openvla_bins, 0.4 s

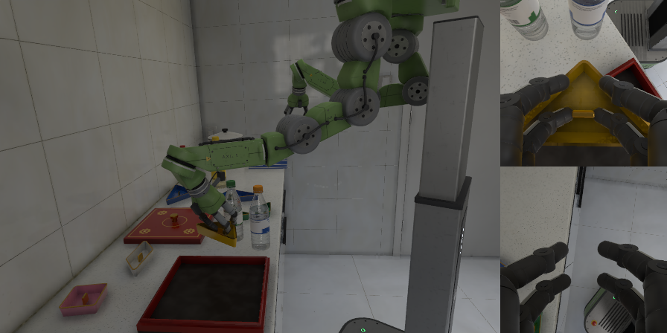R 220 -212 1486, 3 77 64, 100 -6 2, 27, tips 18 -22 146, 18 22 146, -18 22 146, -18 -22 146. L -76 168 912, 36 72 60, 77 13 -62, 27, tips 18 22 146, 18 -22 147, -18 -17 146, -18 17 146. Base. Camera 538, -6 -96 -26

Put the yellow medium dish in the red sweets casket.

128 128 128 128 128 128 56 128 128 128 128 128 128 128 128 128 128 128 128 146 160 97 130 162 135 56 128 128 128 128 128 128 128 128 128 128 128 128 128 128 128
